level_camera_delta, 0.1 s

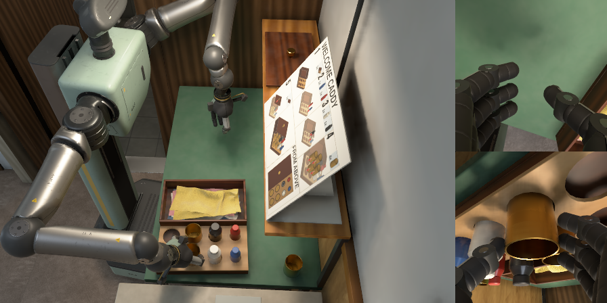R -121 1176 521, 27 86 44, -86 2 51, 51, tips 0 -34 146, 23 35 147, 0 35 148, -23 35 147. L -20 1092 990, 0 100 0, 31 0 -95, 26, tips 0 22 145, 23 -21 147, 0 -21 147, -23 -21 146. Base. Camera 2065, 0 78 62, 100 0 0

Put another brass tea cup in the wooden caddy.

R500504500500500500485t500504500i500500500m500494499r500500500 L500500500500500500501t500500500i500500500m500500500r500500500 B500500500
